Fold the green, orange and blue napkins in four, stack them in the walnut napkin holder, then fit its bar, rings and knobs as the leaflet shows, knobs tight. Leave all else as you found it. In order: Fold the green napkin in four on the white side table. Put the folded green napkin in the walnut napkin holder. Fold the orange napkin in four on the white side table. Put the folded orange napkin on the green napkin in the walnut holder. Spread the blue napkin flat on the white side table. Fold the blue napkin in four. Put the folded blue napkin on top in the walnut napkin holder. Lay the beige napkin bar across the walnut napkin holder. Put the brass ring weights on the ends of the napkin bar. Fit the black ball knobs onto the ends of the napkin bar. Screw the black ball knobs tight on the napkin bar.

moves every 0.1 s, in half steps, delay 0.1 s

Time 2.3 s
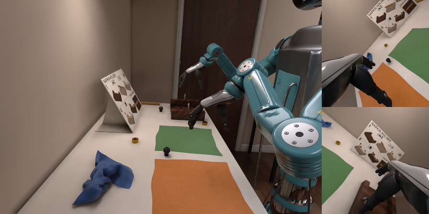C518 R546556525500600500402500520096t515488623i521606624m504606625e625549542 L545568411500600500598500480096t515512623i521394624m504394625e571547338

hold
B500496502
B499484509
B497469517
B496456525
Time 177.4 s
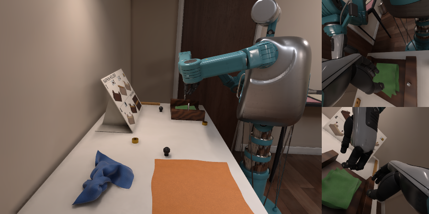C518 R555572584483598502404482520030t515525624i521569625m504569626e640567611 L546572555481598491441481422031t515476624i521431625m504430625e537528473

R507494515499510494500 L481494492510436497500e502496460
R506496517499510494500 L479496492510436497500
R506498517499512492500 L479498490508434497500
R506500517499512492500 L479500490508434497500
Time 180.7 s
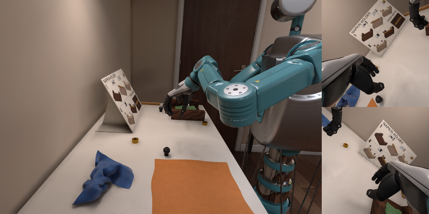C518 R534572501500600500402500519030t515525624i521569625m504569626e603564538 L520572448500600500594500467031t515476624i521431625m504430625e553536368

B479561541
B480559539
B481555537
B483549533
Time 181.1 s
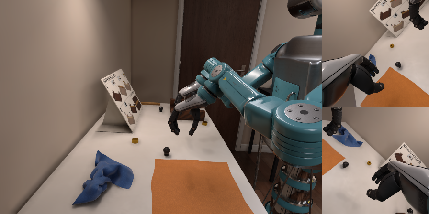C518 R532572457500600500400500506030t515525624i521569625m504569626e595564503 L525572403500600500598500480031t515476624i521431625m504430625e567536328

B485544529
B488538525
B490531521
B492523516
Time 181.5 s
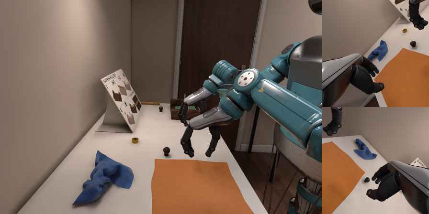C518 R534572426499600500400499497030t515525624i521569625m504569626e592564477 L532571371500600500599500489031t515476624i521431625m504430625e581536300

B495516511
B498508505
hold
hold
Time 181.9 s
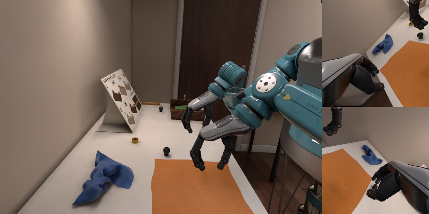C518 R535571413499600500400499493030t515525624i521569625m504569626e592564467 L535571359500600500600500492031t515476624i521431625m504430625e586536290

hold
R500500498
hold
hold
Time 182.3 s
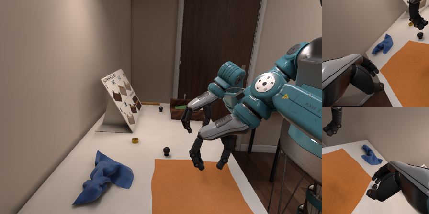C518 R535572414499600500400499493030t515525624i521569625m504569626e592564467 L535571360500600500600500492031t515476624i521431625m504430625e586536290

hold
R500512500t500497500i500503500m500503500 L500512500t500503500i500497500m500497500
R500528502t500493500i500507500m500507500 L500530502t500507500i500493500m500493500
R500552504 L500552504m500494500
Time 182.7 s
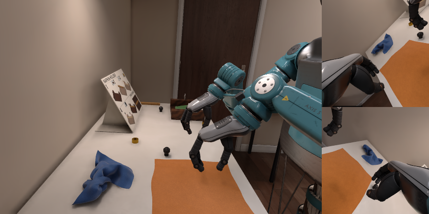C518 R535573414499600500400499493032t515524624i521571625m504570626e592565467 L535573360500600500600500492033t515477624i521429625m504429625e586536290

R499572506 L499572506
R499590508500502498500 L497590506
R499598508 L497598508
R499592506 L499594506500500498500e513532511
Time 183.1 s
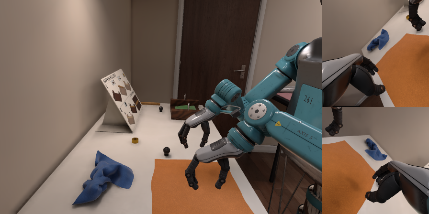C518 R535592415501600500400501494043t515518624i521576625m504576626e601571471 L534592361500600500600500492044t515483624i521424625m504424626e590545292

R500580504 L500580504
R500558502 L500558502
R502540500 L500540500
R500522500 L500522500
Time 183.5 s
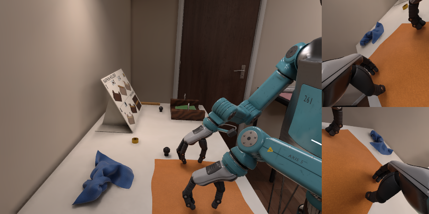C518 R535605416501600500400501494043t515518624i521576625m504576626e605573471 L534605362501600500600499492044t515483624i521424625m504424626e592549294

R500512500 L500512500
hold
hold
Rt500503500i500498500m500498500 Lt501496500i500502500m500502500
Rt500505500i500495500m500495500 Lt500494500i500504500m500504500
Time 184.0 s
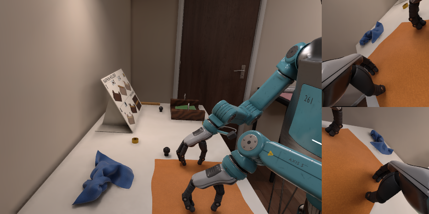C518 R535606416499600500400499494043t515518624i521576625m504575625e606574472 L534606362500600500600500492044t515483624i521424625m504425625e592550295

hold
Ri500495500m500496500 Li500504500m500504500
Rt500504500i500496500m500496500 Lt501495500i500504500m500504500
Ri500496500m500496500 Lm500504500
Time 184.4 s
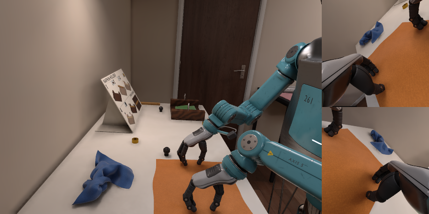C518 R535606416500600500400500494035t515520624i521571625m504571625e606574472 L534606362500600500600500492036t514480624i521428625m504429625e592550295

Rt501504500i500496500m500496500 Lt501495500i500504501m500504501
Rt501504500i500496500m500496500 Lt501495500m500504501
Rt501505500i500496500m500496500 Lt501495500i500504500m500504500
Ri500496500m500496500 Lt500495500i500506500m500505500
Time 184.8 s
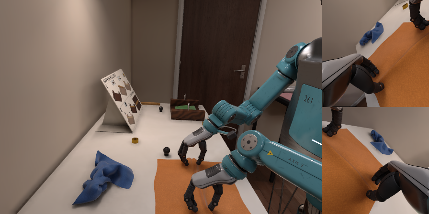C518 R535606416500600500400500494028t515523624i521566625m504565625e606574471 L534606362500600500600500492026t515475624i521433626m504434625e592550295

Rt500505500i500496500m500496500 Lt500495500i500506500m500505500
Rt500505500i500496500m500496500 Lt500495500i500505500m500505500
Rt500505500i500496500m500496500 Lt500495500i500505500m500505500
Rt500505500i500496500m500496500 Lt500495500i500505500m500505500
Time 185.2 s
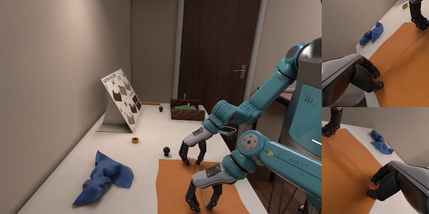C518 R535606416500600500400500494021t515526624i521562625m504561625e606574471 L534606362500600500600500492017t515471625i521439625m504439625e592550295

Rt501506500i500496500m500496500 Lt500494500i500505500m500505500
Rt501506500i500496500m500495500 Lt500493500i500505500m500505500
Rt501506500i500496500m500495500 Lt500492499i500505500m500505500
R498512502t501507500i500495500m500495500 Lt500491499i500506500m500505500
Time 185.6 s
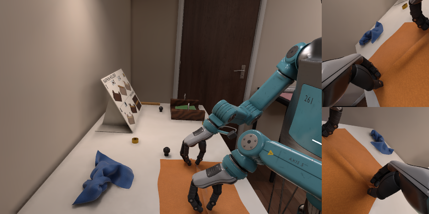C518 R535606416500600500400500494013t515529625i521558625m504556625e606574471 L534606362501600500600499492009t515469625i521444626m504445625e592550295

Rt500507499i500495500m500495500 Lt500491499i500506500m500505500
Rt500508499i500495500m500495500 Lt500492499i500506499m500505500
Rt500508499i500495500m500495500 Li500506498m500505500
Ri500495499m500495500 Lt501488497i499507498m500504499
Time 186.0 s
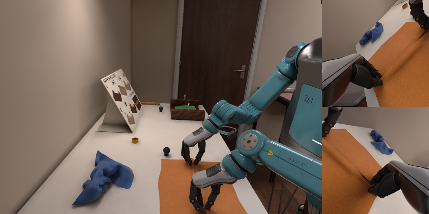C518 R535606416500600500400500494003t514534625i521553626m504551625e606573471 L534606362501600500600499492001t515466626i521449626m504450626e592550295

Rt501502500m500498500 Lt502481494i498511496m501505497
Rt502510497i500494498m501496498 Lt502476491i498513494m501506496
Rt502517495i499491496m501495497
Rt503521493i499488495m501493496 Li499512495
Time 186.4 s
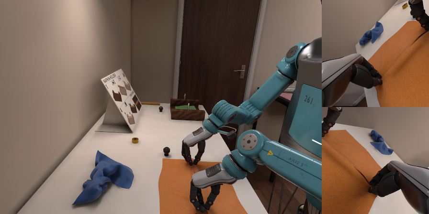C518 R535606416500600500400500494000t514534625i521550625m504549626e606573471 L534606362501600500600499492000t515463625i521451625m505452625e592550295

hold
hold
R502504500 L500502498
R502494500 L500492498t503480493
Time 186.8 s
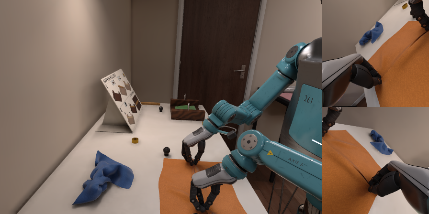C518 R535606416500600500400500494000t515535625i523549625m504549626e606573471 L534606362501600500600499492000t514462625i519451625m505452625e592550295

R500476500 L500474498
R500458500e483488504 L500456500500500502500
R500450500 L500448500
R500450500 L500452500
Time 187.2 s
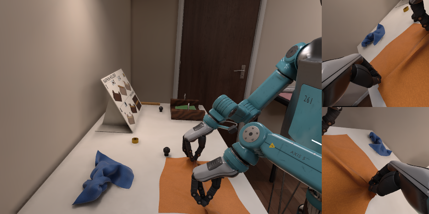C518 R535600416500600500400500494000t516537625i523549625m504548625e604573472 L534599362500600500600500492000t513459624i519453624m505453624e591549294

R500462498500500500500 L500464500
R500474498 L500476500t503487496i501505498m500501499
R500488500 L500488500
Lt503493498i501502499m500499500
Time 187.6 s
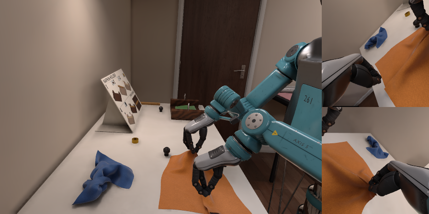C518 R535592416500600500400500494000t516537625i523549625m504548625e601571471 L534592362500600500600500492000t513458624i521452625m505452625e590546293

Lt502500499i501498500m499498500
Lt501501500i501497501
Lt501499499i501498500
Lt501496499i500499500
Lm500501500
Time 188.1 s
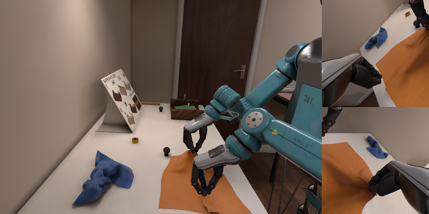C518 R535592416500600500400500494000t516537625i523549625m504548625e601571471 L534592362500600500600500492000t513460624i521452625m503450625e590546293

Li500498500
Lt502500499i501492502m500498500
Lt501511500i502485502m500488501
Lt501522501i503474502m500478501
Lt501523501i500475501m501476501
Li499482499m501484500
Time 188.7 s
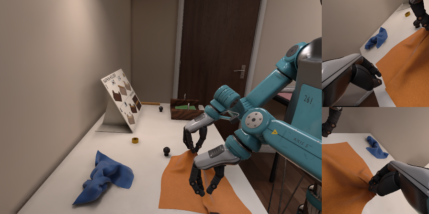C518 R535592416500600500400500494000t516537625i523549625m504548625e601571471 L534592362500600500600500492013t514468624i523440627m503440626e590546293

hold
Li499498498
hold
Lt501499500i499501500
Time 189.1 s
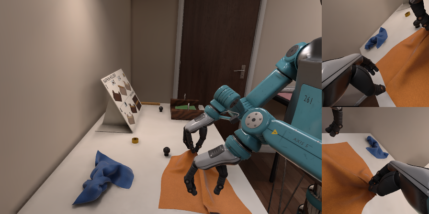C518 R535592416500600500400500494000t516537625i523549625m504548625e601571471 L534592362500600500600500492045t514484624i522423625m504424626e590546293

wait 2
L504508504
L507518509
L509534513e501510508
L509544515
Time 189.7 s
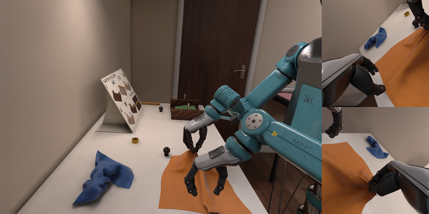C518 R535592416500600500400500494000t516537625i523549625m504548625e601571471 L535594363500600500600500492044t515483624i521424626m504424626e590547294

L509546513
L507544511
L504536504
L502526500
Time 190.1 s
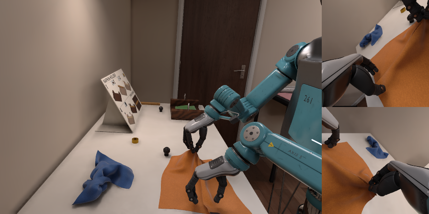C518 R535592416500600500400500494000t516537625i523549625m504548625e601570471 L537604365500600500600500492044t515483624i521424626m504424626e592551296

L502514500
L502512500m500499500
hold
Li500499500
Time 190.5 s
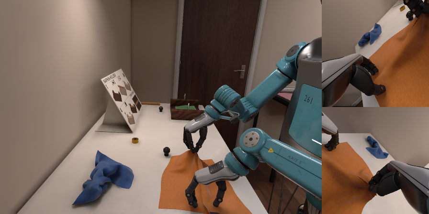C518 R535592416500600500400500494000t516537625i523549625m504548625e601570471 L537606366499600500600501492043t515483624i521424626m504424625e592552297

Li501499499
hold
Lt500497500i500503500m500502500
Lt500495500i500504500m500504500
hold
Lt501495500i500504500m500504500
